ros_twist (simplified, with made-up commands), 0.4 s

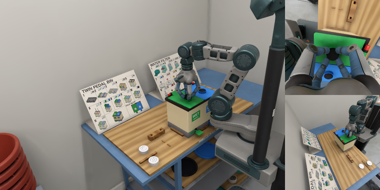R 397 118 254, 0 -2 -100, 81 -59 1, 32, tips 0 -25 158, 26 0 157, 0 26 157, -26 0 157. Base. Camera -431 1003 926, 72 -50 -48, -61 -79 -10

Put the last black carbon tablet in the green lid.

twist: {linear: {x: 0.000, y: 0.001, z: -0.011}, angular: {x: 0.00, y: 0.00, z: 0.00}}
gripper: {position: 0.031}
thumb: {thumb_x: 0.000, thumb_y: -0.026, thumb_z: 0.009}
index: {index_x: 0.038, index_y: 0.000, index_z: 0.014}
middle: {middle_x: 0.000, middle_y: 0.042, middle_z: 0.016}
ring: {ring_x: -0.034, ring_y: 0.000, ring_z: 0.014}
cmd_vel: {linear: {x: 0.000, y: 0.000}, angular: {z: 0.000}}
